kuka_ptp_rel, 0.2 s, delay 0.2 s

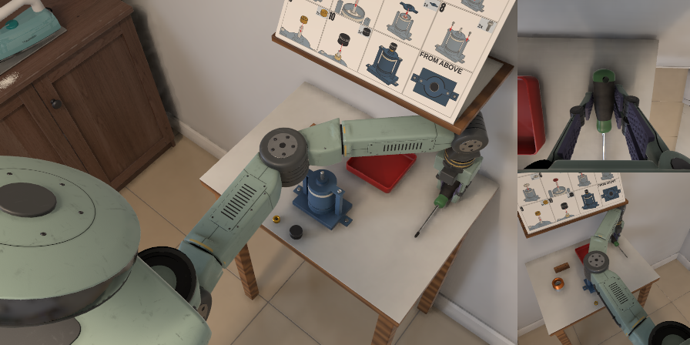R joints -11 95 90 61 92 87 -51, 879 -213 23, 14 1 -99, 2 -100 0, 32. Torso joints 597. Base. Camera 140 -396 1064, 38 45 -81, 66 -74 -10

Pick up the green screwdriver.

PTP_REL {A1 -2.96, A2 -0.47, A3 -1.35, A4 5.30, A5 -0.69, A6 -1.41, A7 -0.75}
GRIP(1.0)
